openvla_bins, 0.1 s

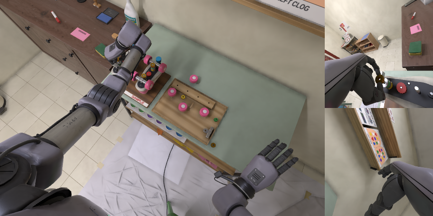R 369 165 547, 82 -18 54, 18 -82 -54, 96, tips 15 -12 123, 26 105 124, 5 106 125, -16 106 122, -40 102 103. L -237 -249 838, 0 36 93, 100 -6 2, 10, tips 15 -28 108, 22 -62 110, 5 -45 62, -12 -43 56, -28 -40 50. Base. Head 33 69. Camera 869, 0 -36 -93

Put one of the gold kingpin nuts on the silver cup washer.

128 128 128 128 128 128 255 128 128 128 128 128 128 128 128 128 128 128 128 128 128 128 128 129 130 128 128 128 0 128 128 128 128 128 128 128 128 128 128 128 128 128 128 128 128 128 128 128 128
